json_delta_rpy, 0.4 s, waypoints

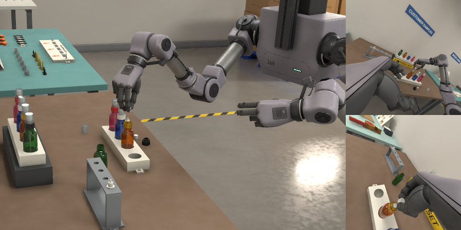R 677 -168 176, 2 0 -100, 94 34 2, 8, tips 15 34 124, 21 58 125, 5 57 126, -12 43 56, -28 40 51. L 501 203 251, -26 -90 -34, -96 28 0, 63, tips 15 -8 124, 24 -85 125, 5 -85 125, -11 -41 66, -27 -38 59. Base. Camera 1725 1181 787, -64 -69 -35, -75 66 5

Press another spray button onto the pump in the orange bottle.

{"right": {"position": {"x": -2.2, "y": 0.8, "z": -10.2}, "rotation": {"roll": 0.5, "pitch": 0.1, "yaw": 0.0}, "grip": 0.00, "thumb": {"thumb_x": 0.4, "thumb_y": 10.3, "thumb_z": -3.0}, "index": {"index_x": 0.0, "index_y": -5.8, "index_z": -1.9}, "middle": {"middle_x": 0.0, "middle_y": -5.8, "middle_z": -2.7}, "ring": {"ring_x": 0.1, "ring_y": 0.1, "ring_z": 0.0}, "little": {"little_x": 0.4, "little_y": -0.8, "little_z": -0.1}}, "left": {"position": {"x": 0.0, "y": 0.3, "z": 0.0}, "rotation": {"roll": 0.1, "pitch": 0.3, "yaw": 0.3}, "thumb": {"thumb_x": -0.1, "thumb_y": -0.8, "thumb_z": -0.1}, "index": {"index_x": 0.2, "index_y": 0.0, "index_z": 0.0}, "middle": {"middle_x": 0.0, "middle_y": -0.4, "middle_z": -0.1}, "ring": {"ring_x": -0.2, "ring_y": -0.2, "ring_z": -0.6}, "little": {"little_x": -0.2, "little_y": 0.1, "little_z": -0.6}}, "base": {"forward": 0.4, "left": 0.2, "turn_left": 0.0}}
